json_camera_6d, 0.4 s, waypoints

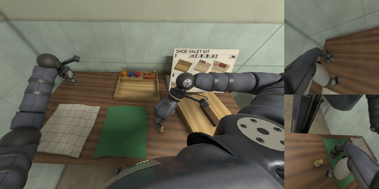R 108 132 487, 0 62 79, -74 53 -42, 38, tips 15 20 124, 24 73 125, 6 74 125, -10 40 66, -22 39 59. L -445 -95 619, 0 61 79, 55 66 -51, 51, tips 15 -14 124, 24 -79 125, 7 -80 126, -10 -40 66, -21 -40 59. Base. Head -22 52. Camera 584, 0 -62 -79
{"right": {"position": [0.108, 0.132, 0.487], "rotation": [0.677, 0.581, -0.452, -0.736, 0.533, -0.418], "gripper": 0.038, "thumb": [0.015, 0.020, 0.124], "index": [0.024, 0.073, 0.125], "middle": [0.006, 0.074, 0.125], "ring": [-0.010, 0.040, 0.066], "little": [-0.022, 0.039, 0.059]}, "left": {"position": [-0.445, -0.095, 0.619], "rotation": [0.833, -0.438, 0.339, 0.554, 0.660, -0.508], "gripper": 0.051, "thumb": [0.015, -0.014, 0.124], "index": [0.024, -0.079, 0.125], "middle": [0.007, -0.080, 0.126], "ring": [-0.010, -0.040, 0.066], "little": [-0.021, -0.040, 0.059]}, "base": [0.000, 0.000, 0.000], "head": [-0.390, 0.907]}

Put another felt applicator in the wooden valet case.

{"right": {"position": [0.108, 0.150, 0.486], "rotation": [0.750, 0.523, -0.405, -0.661, 0.592, -0.461], "gripper": 0.038, "thumb": [0.015, 0.020, 0.124], "index": [0.024, 0.073, 0.125], "middle": [0.006, 0.074, 0.125], "ring": [-0.010, 0.040, 0.065], "little": [-0.021, 0.039, 0.060]}, "left": {"position": [-0.445, -0.095, 0.619], "rotation": [0.833, -0.438, 0.339, 0.554, 0.660, -0.507], "gripper": 0.051, "thumb": [0.015, -0.014, 0.124], "index": [0.024, -0.079, 0.125], "middle": [0.007, -0.080, 0.126], "ring": [-0.010, -0.040, 0.066], "little": [-0.021, -0.040, 0.059]}, "base": [0.000, 0.000, 0.000], "head": [-0.389, 0.907]}
